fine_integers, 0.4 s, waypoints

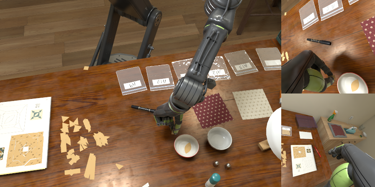R 449 73 514, 0 0 -100, 100 0 0, 96, tips 15 -12 123, 21 106 124, 4 106 125, -13 107 122, -28 104 102. L 381 564 76, 28 37 -89, 29 85 45, 0, tips 15 -39 124, 17 -53 125, 7 -44 66, -10 -42 59, -21 -41 53. Camera 749 675 846, -46 -30 -83, -55 83 0
44945,7319,51435,-22199,-22229,38,9600,1492,-1202,12307,2112,10563,12425,394,10632,12533,-1256,10667,12163,-2816,10435,10224,38067,56401,7561,5191,28115,6324,0,1488,-3930,12423,1704,-5301,12505,672,-4448,6568,-986,-4200,5860,-2126,-4095,5295

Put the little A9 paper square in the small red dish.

44989,7286,51412,-22198,-22228,21,9600,1492,-1200,12307,2112,10562,12425,393,10631,12533,-1256,10666,12164,-2816,10434,10224,38379,61991,6657,4912,28427,6306,0,1598,-4474,12195,1764,-4864,12356,674,-4448,6518,-1001,-4183,5774,-2091,-4077,5232
